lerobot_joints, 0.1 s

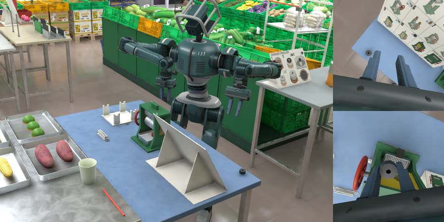R joints 108 24 -103 113 -77 79 -97, 373 -45 1081, 0 0 -100, -4 100 0, 30. L joints 106 65 -94 85 -92 77 18, 566 416 1165, 43 -1 -90, -4 -100 -1, 31. Torso joints 480. Base. Camera 2138 851 1861, -82 -41 -40, -46 89 3
{"right_j1.pos": 107.9, "right_j2.pos": 24.2, "right_j3.pos": -102.6, "right_j4.pos": 112.5, "right_j5.pos": -76.9, "right_j6.pos": 79.1, "right_j7.pos": -97.2, "right_grip.pos": 28, "left_j1.pos": 105.8, "left_j2.pos": 65.0, "left_j3.pos": -94.0, "left_j4.pos": 85.0, "left_j5.pos": -92.3, "left_j6.pos": 76.7, "left_j7.pos": 17.9, "left_grip.pos": 28, "t1.pos": 480.0, "forward.pos": 0.0, "left.pos": 0.0, "turn_left.pos": 0.0}

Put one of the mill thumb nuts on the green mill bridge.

{"right_j1.pos": 107.3, "right_j2.pos": 27.1, "right_j3.pos": -100.9, "right_j4.pos": 109.7, "right_j5.pos": -76.5, "right_j6.pos": 82.1, "right_j7.pos": -115.8, "right_grip.pos": 0, "left_j1.pos": 105.8, "left_j2.pos": 65.0, "left_j3.pos": -94.0, "left_j4.pos": 85.0, "left_j5.pos": -92.4, "left_j6.pos": 76.8, "left_j7.pos": 17.9, "left_grip.pos": 28, "t1.pos": 480.0, "forward.pos": 0.0, "left.pos": 0.0, "turn_left.pos": 0.0}
